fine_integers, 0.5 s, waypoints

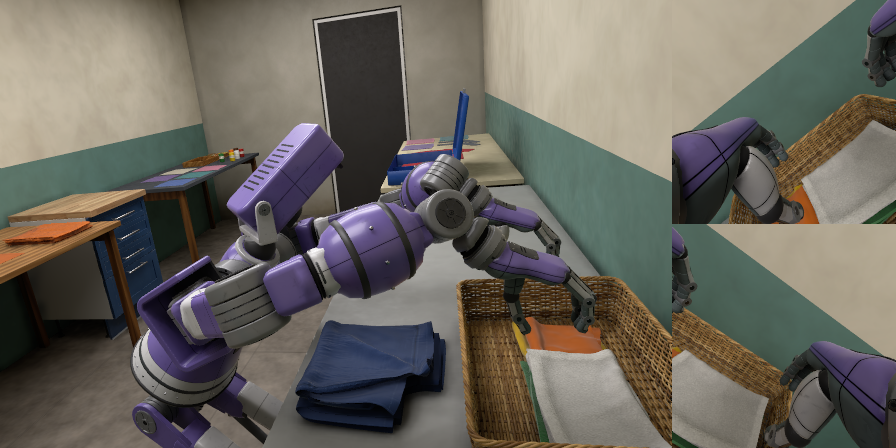R 709 -188 245, 21 4 -98, 97 12 21, 55, tips 14 12 124, 21 82 126, 4 82 126, -12 83 121. L 681 12 247, 21 3 -98, -98 -6 -21, 55, tips 14 -12 124, 21 -82 125, 4 -82 126, -13 -83 122. Base. Camera 673 -861 608, -37 89 -28, 93 35 -12
70851,-18778,24496,19817,22496,2490,5502,1446,1188,12434,2091,8183,12564,364,8198,12564,-1217,8252,12146,68144,1205,24681,-21632,20346,-2000,5508,1442,-1169,12420,2120,-8178,12502,406,-8176,12553,-1281,-8268,12160,0,0,0

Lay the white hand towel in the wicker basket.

67222,-19061,25496,19809,22482,2530,7311,1510,295,12440,2090,9073,12572,360,9067,12568,-1236,9136,12154,65223,3319,25681,-21601,20297,-1964,7216,1495,-325,12426,2124,-8952,12510,401,-9006,12557,-1285,-9045,12166,0,4,0
